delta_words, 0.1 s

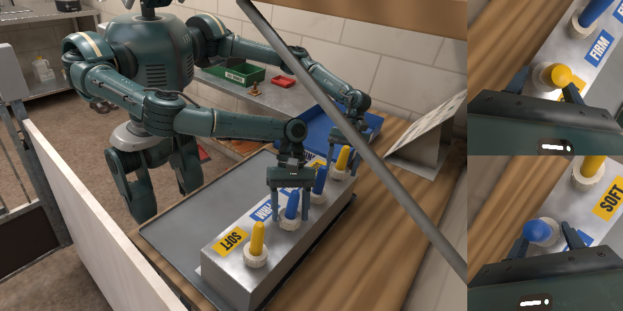R 165 541 509, 4 84 -54, -100 0 -7, 64. L 350 544 708, -17 84 -51, -94 0 33, 64. Base. Camera 690, 3 58 81, 100 -5 0

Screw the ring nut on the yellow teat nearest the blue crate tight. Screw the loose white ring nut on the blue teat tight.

R left 1 up 1 ccw 20 open 5 L left 1 up 1 ccw 20 open 5 B500500500
